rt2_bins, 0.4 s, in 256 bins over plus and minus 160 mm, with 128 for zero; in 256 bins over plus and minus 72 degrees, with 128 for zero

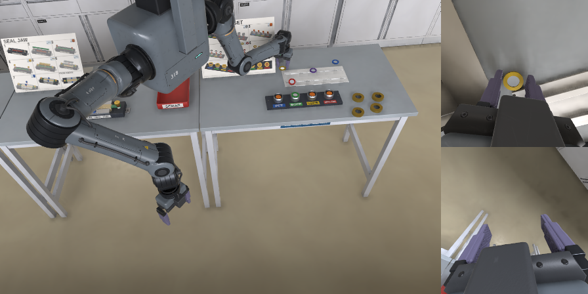R 322 -382 234, 0 0 -100, 0 -100 0, 94. L 79 749 21, -4 18 -98, 98 21 0, 44. Base. Camera 851 -708 1265, -43 47 -77, 79 61 -6

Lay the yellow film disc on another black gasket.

0 128 128 128 128 128 128 0 128 128 126 128 128 127 135 128 128 128
